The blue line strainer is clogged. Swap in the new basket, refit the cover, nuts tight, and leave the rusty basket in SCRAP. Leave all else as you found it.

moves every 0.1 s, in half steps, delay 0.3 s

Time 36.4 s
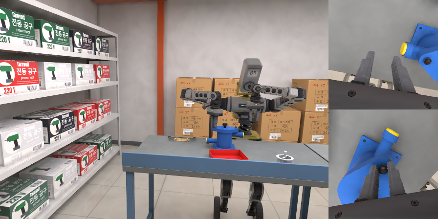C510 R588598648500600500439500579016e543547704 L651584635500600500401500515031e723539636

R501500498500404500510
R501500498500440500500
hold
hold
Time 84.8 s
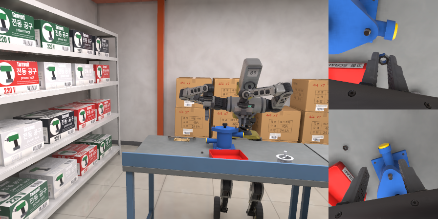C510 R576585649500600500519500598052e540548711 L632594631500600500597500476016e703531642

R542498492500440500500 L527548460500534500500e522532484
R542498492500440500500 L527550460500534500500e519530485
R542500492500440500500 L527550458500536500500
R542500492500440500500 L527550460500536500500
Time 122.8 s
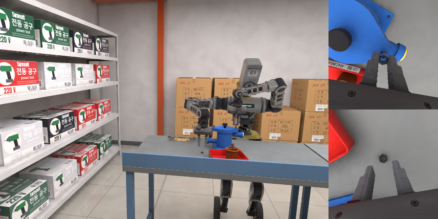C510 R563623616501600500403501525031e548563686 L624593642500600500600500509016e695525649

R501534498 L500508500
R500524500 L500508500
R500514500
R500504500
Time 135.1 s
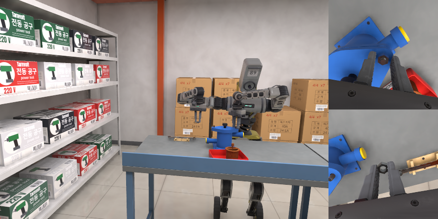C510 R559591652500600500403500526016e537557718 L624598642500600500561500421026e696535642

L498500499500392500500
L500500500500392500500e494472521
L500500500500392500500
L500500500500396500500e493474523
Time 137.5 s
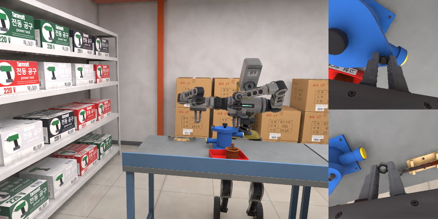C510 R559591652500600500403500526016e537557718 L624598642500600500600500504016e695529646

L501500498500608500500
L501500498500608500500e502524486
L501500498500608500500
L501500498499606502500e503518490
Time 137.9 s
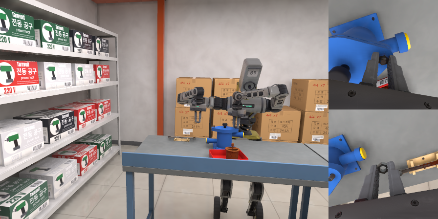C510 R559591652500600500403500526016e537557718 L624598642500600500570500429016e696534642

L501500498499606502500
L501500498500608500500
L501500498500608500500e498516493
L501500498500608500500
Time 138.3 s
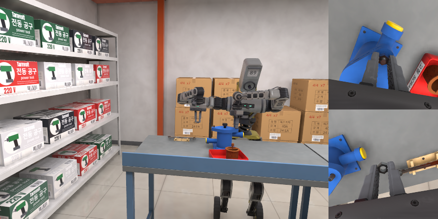C510 R559591653500600500403500526016e537557718 L624598642500600500496500400016e696539640

L501500498500608500500
L501500498500606500500e499514496
L501500498498606501500
L501500498498608501500
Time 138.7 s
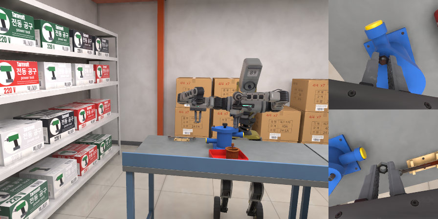C510 R559591653500600500403500526016e537557718 L624598642500600501423500436016e696544638

L501500498500608500500e501514496
L499500498500608500500
L499500498500606500500
L499500498499594502500e501508498
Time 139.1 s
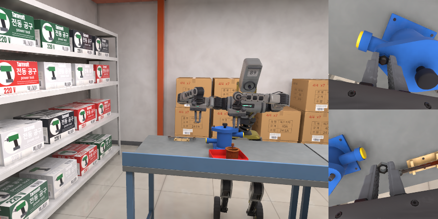C510 R559591652500600500403500526016e537557718 L624598642500600500401500512016e696548636

L499500498499576502510
L499500498500544500500
L500500500500516500500
hold
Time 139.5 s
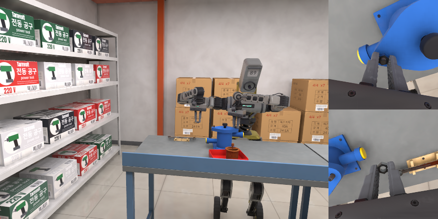C510 R559591653500600500403500526016e537557718 L624598642500600500436500576017e696551636

L499500502500492500500
L500500500500454500500
L500500500500414500500e501488502
L500500500500396500500
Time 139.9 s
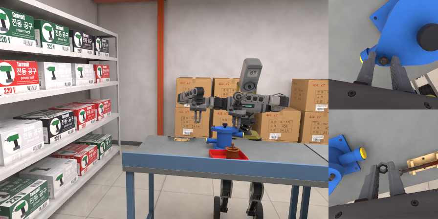C510 R559591652500600500403500526016e537557718 L624598642500600500446500584026e696551636

L500500500500392500500e503484503
L500500500500392500500
L500500500500392500500
L500500500500392500500e500480506
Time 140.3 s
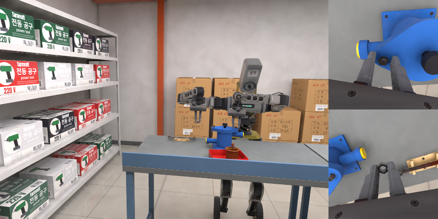C510 R559591652500600500403500526016e537557718 L624598642500600500406500535026e696549636

L499500502500392500500
L500500500500392500500
L500500500502394501500e500482506
L500500500500394500500
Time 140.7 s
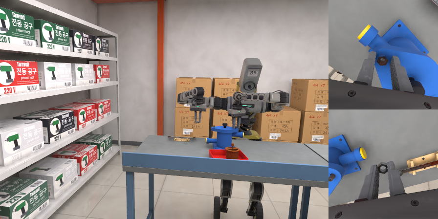C510 R559591652500600500403500526016e537557718 L624598641500600500411500454026e696546637

L500498500500392500500
L500500500502392501500e500480508
L500500500502392501500
L500500500501392498500e497478511
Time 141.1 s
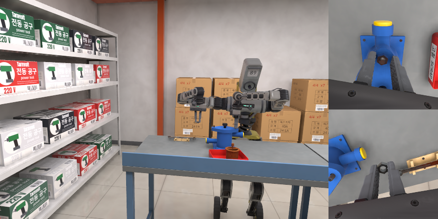C510 R559591652500600500403500526016e537557718 L624598642500600499473499404026e696542639

L500500500501394498500
L500500500500394500500e498476512
L500500500500392500500
L500500500500392500500e497474516
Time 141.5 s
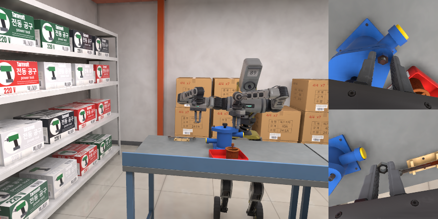C510 R559591652500600500403500526016e537557718 L624598642500600500552500415026e696537641

L500500500500392500500
L500500500500394500500e496474520
L500500500500394500500
L500498500500392500500
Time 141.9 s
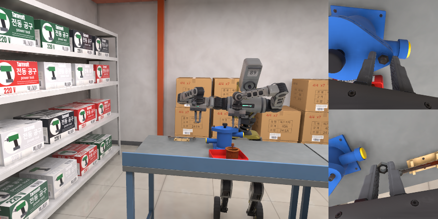C510 R559591652500600500403500526016e537557718 L624598642500600500598500481026e695532644

L500498500500394500500e493472523
L500500500500406500500
L499500502500424500500
L500500500500456500500
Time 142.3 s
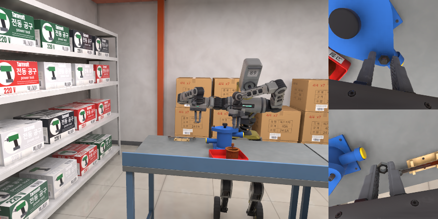C510 R559591652500600500403500526016e537557718 L624598642500600500581500559026e694527648

hold
L500500500500498500500
L500500500500500500474
hold
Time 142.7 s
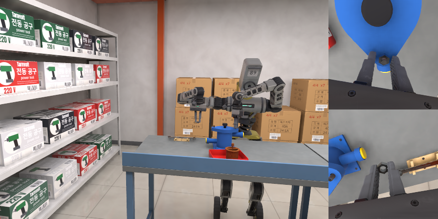C510 R559591652500600500403500526016e537557718 L624598642500600500546500589026e693523651

L499500498
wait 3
L499500498499546502500e505508491
L499500498499592502500
L499500498500608500500e509524478
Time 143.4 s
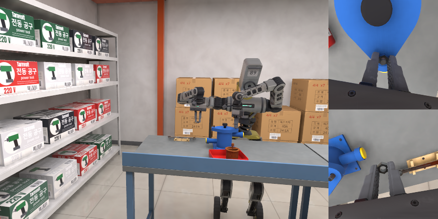C510 R559591653500600500403500526016e537557718 L624598642500600500546500589016e693523651

L499500498500608500500
L499500498499608502500
L499500498499608502500e508526480
L499500498500608500500
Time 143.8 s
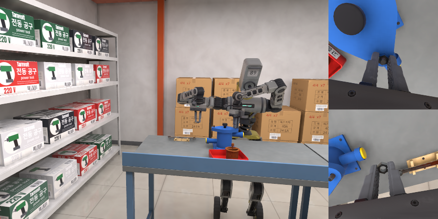C510 R559591652500600500403500526016e537557718 L624598642500600500585500552016e694526648

L499500498500608500500e505524485
L499500498499608502500
L501500498499608502500e504522487
L501500498500608500500
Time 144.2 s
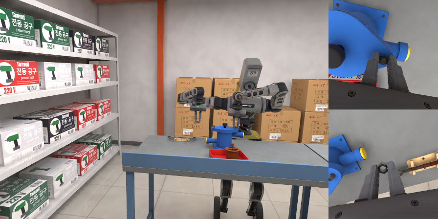C510 R559591653500600500403500526016e537557718 L624598642500600500596500473016e695532644

L501500498500608500500
L501500498500608500500e501520490
L501500498500608500500
L501502498500608500500
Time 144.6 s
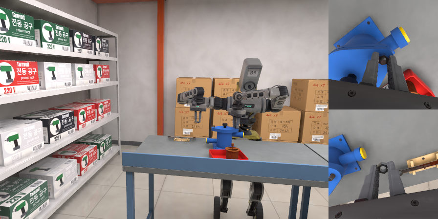C510 R559591652500600500403500526016e537557718 L624598642500600500545500411016e696537641

L501502498499606502500e502518492
L501502498499606502500
L501502498500606500500
L501502498498602499500e497512497
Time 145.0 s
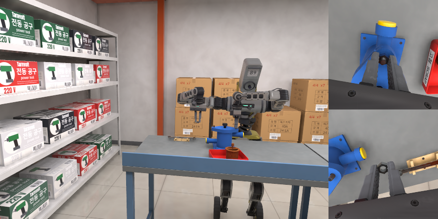C510 R559591652500600500403500526016e537557718 L624598642500600500465500406016e696543638

L501502498498594499500
L501500498500568500500
L501500498500540500500
L501500498500530500500
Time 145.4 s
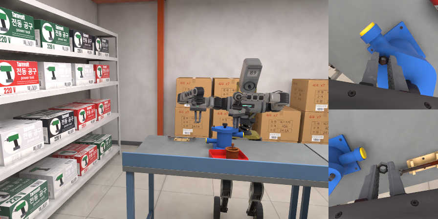C510 R559591653500600500403500526016e537557718 L624598642500600500408500460016e696546637

L501500498498530499500
L501500498498528499500
L500500500500526500500e502496501
L500500500500518500500
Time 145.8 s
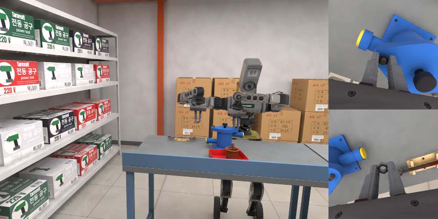C510 R559591653500600500403500526016e537557718 L624598642500600501400500497016e696548636

hold
L500500500500502500500
hold
L500500500500500500514
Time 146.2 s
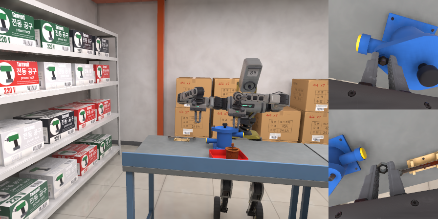C510 R559591652500600500403500526016e537557718 L624598642500600500401500514018e696548636

hold
hold
hold
hold
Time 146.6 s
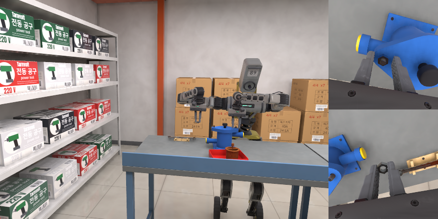C510 R559591652500600500403500526016e537557718 L624598642500600500401500514032e696548636

L500490500
R502500501 L500478500
R509500498 L499470502
R520500496 L502470501500500500528
R538500493 L511474499
R557500490 L523480494
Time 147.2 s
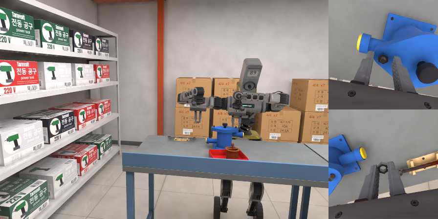C510 R559591652500600500403500526016e537557718 L624596642500600500401500515032e696547637

R573502487 L544484492
R582504485 L566486489
R577504486e515480458 L584488486e583494488
R564504488 L597490483e597498490
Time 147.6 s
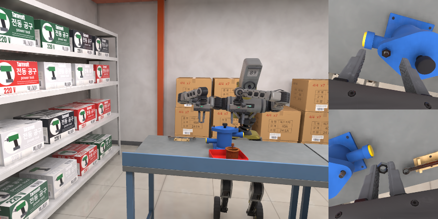C510 R568591651500600500403500526016e538556714 L627590641500600500401500515060e698545637

R546506493 L603490483e602502495
R526510495 L603490483e599504503
R511506499 L601490483e600508509
L601492483e598514515
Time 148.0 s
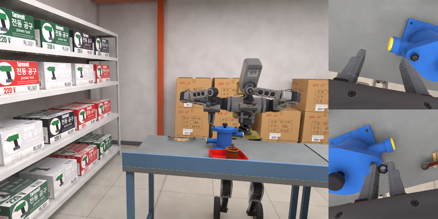C510 R584592648500600500403500526016e541552704 L644587638500600500401500515060e716544634

L604492481e596514523
L604492481e593514530
L603492483e589514537
L601492483
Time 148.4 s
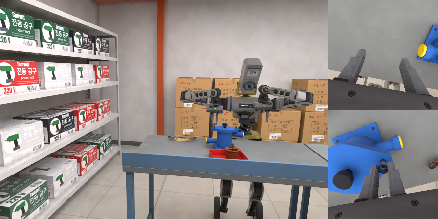C510 R588593648500600500403500526016e542552702 L667585635500600500401500515060e738546636

R500500500 L601492483e581514550
L601492483e575506556
L588492485e560508550
L573494487
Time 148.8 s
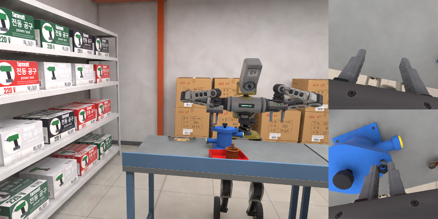C510 R588593648500600500403500526016e542552702 L691583631500600500401500515060e758550645

L549494490
L529496494
L513498498
hold
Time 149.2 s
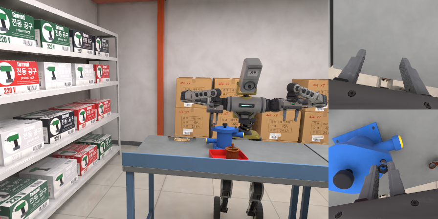C510 R588593648500600500403500526016e542552702 L710582628500600500401500515060e772552656

hold
hold
hold
hold
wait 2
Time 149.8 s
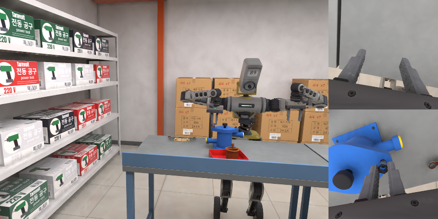C510 R588593648500600500403500526016e542552702 L714581627500600500401500515060e774553657

R500502500
R500506500
R500508500
R500510500
R500510500
R500510500
hold
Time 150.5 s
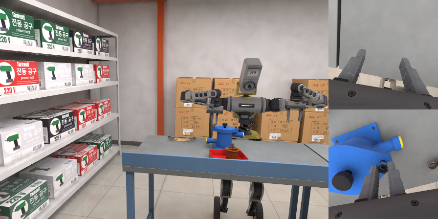C510 R588594648500600500403500526016e542552702 L714581627500600500401500515060e774553657

hold
hold
R498506499
R499502498
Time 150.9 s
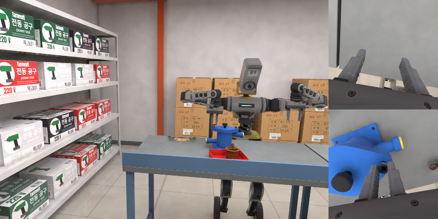C510 R588595648500600500403500526016e542552702 L714581627500600500401500515060e774553657

R501502498
R502502501
R503502503
R503502505
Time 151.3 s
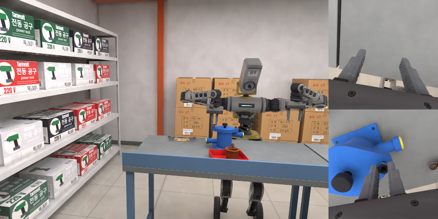C510 R588595647500600500403500526016e542552702 L714581627500600500401500515060e774553657

R499502504
R497502503
R496500501
R497500497
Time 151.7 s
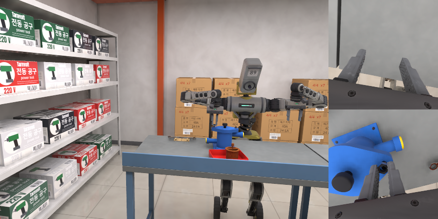C510 R588595648500600500403500526016e542552702 L714581627500600500401500515060e774553657

R499500496
R499500496
R501504496
R501506498
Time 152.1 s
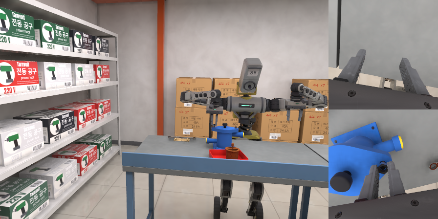C510 R588595648501600500403500526016e542553702 L714581627500600500401500515060e774553657

hold
hold
hold
R501508498
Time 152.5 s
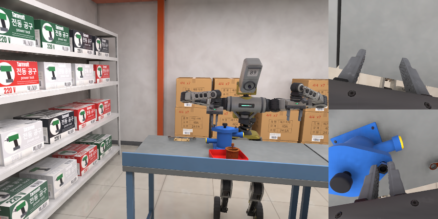C510 R588595648500600501403500526016e542553702 L714581627500600500401500515060e774553657

R501512498498508499500
R499510498498546499500
R499504498500586500500
R499504498500604500500e501492502
R499504498499608502500
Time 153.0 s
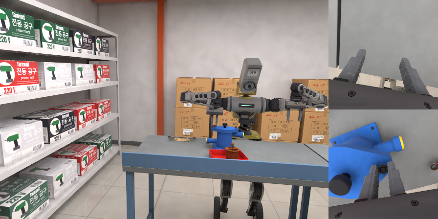C510 R588597648500600500404500528017e542553702 L714581627500600500401500515060e774553657

R499504498499610502500
R498504499498610499500
R498504499498608499500e500490506
R498504499500608500500
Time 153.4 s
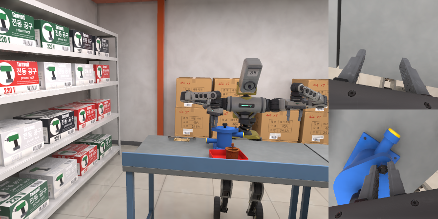C510 R588597648500600500446500584016e542552702 L714581627500600500401500515060e774553657

R498504499500610500500
R498504499500610500500 L498502499
R498504499502608501500e502492501
R498504499502608501500
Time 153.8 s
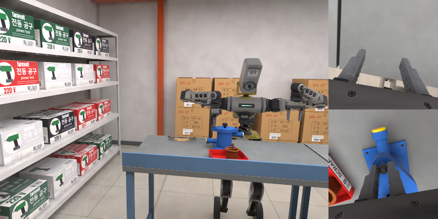C510 R588597648500600500526500597016e542550703 L714581627500600500401500515060e774553657

R498504499499608502500
R500504500499608502500e504486501
R500504500500610500500
R500504500500610500500
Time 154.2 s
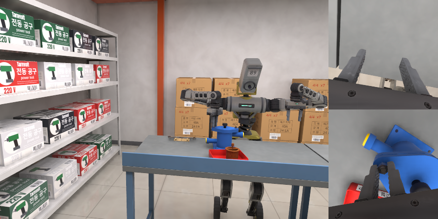C510 R588597648500600500588500547016e542549703 L714582627500600500401500515060e774553657

R500504500500608500500
R500504500500608500500e503488503
R500504500500608500500
R500504500500608500500
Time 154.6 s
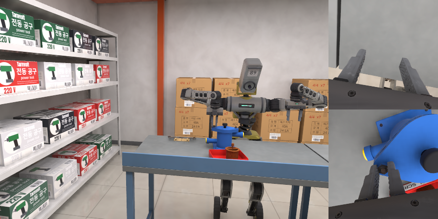C510 R588597648500600500594500466016e543547704 L714581627500600500401500515060e774553657

R500504500500608500500
R500504500500606500500
R500504500500586500500e503488503
R500504500500560500510
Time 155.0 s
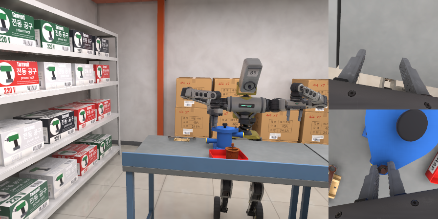C510 R588597648500600500540500408016e543545704 L714581627500600500401500515060e774553657

R500504500500532500500
hold
R500500500500502500500
R500500500500494500500
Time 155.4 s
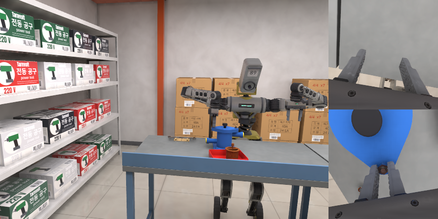C510 R588597648500600500477500403021e544543705 L714581627500600500401500515060e774553657

R501500498500454500500
R501500498500412500500
R500500500500396500500
R499498502500394500500e498506499
